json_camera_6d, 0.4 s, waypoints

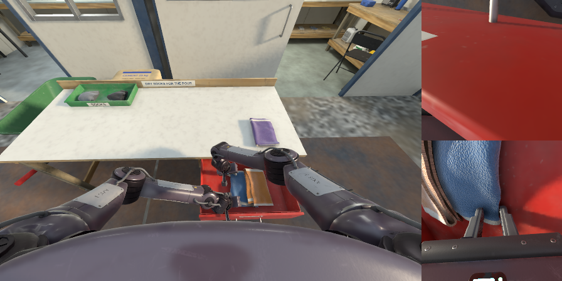R 132 205 858, 42 45 79, -91 25 34, 27. L 128 335 763, 44 35 83, -89 26 36, 27. Base. Head 0 54. Camera 1507, 0 -58 -81
{"right": {"position": [0.132, 0.205, 0.858], "rotation": [0.039, 0.857, -0.514, -0.907, 0.246, 0.341], "gripper": 0.027}, "left": {"position": [0.128, 0.335, 0.763], "rotation": [0.090, 0.900, -0.425, -0.894, 0.262, 0.365], "gripper": 0.027}, "base": [0.000, 0.000, 0.000], "head": [-0.001, 0.949]}

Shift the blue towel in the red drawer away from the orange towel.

{"right": {"position": [0.132, 0.206, 0.857], "rotation": [0.049, 0.859, -0.510, -0.886, 0.273, 0.375], "gripper": 0.020}, "left": {"position": [0.128, 0.335, 0.763], "rotation": [0.103, 0.896, -0.433, -0.870, 0.292, 0.397], "gripper": 0.020}, "base": [0.000, 0.000, 0.000], "head": [-0.001, 0.949]}
